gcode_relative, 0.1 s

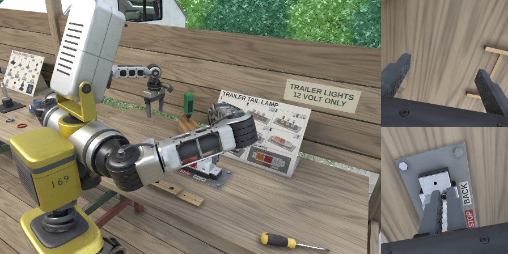R 490 -165 914, -1 0 -100, -98 -20 1, 8. L 552 275 963, 0 -1 -100, -98 -20 1, 88. Base. Camera -264 -707 1514, 66 60 -44, 68 -73 3

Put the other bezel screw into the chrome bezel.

T1 G91 G1 X2.3 Y0.8 Z-7.6 A0.0 B0.0 C0.0 S0.0
